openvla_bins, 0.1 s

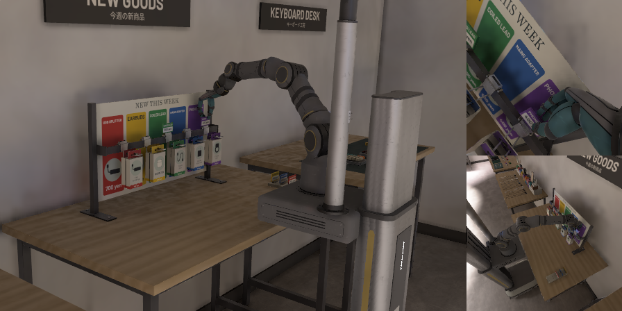R -108 -155 2161, -8 95 29, -87 -21 45, 14, tips 13 26 105, 18 52 105, 3 53 105. Base. Camera 622, 3 -97 -22

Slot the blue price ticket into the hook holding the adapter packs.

142 129 128 126 127 127 50 128 127 127 127 129 128 128 129 128 128 128 128
